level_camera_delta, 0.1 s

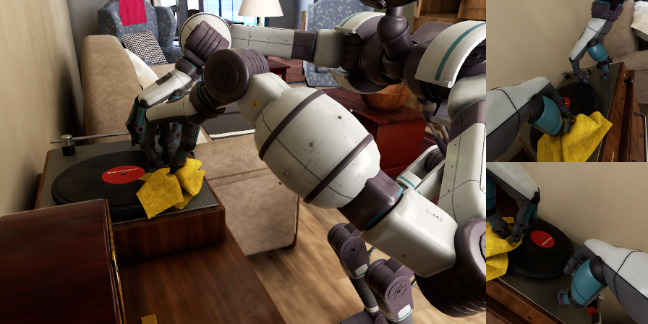R -199 332 860, -9 100 -5, -90 -10 -43, 40, tips 21 28 153, 30 88 154, 6 89 154. L -148 317 698, -20 98 9, 89 22 -39, 0, tips 19 -46 154, 30 -61 155, 6 -61 154. Camera 1268, 0 41 91, 100 0 0

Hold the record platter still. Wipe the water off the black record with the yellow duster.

R500502500501500499501t500500500i500500500m500500500 L506500504500500499500t506463484i499523489m501511494
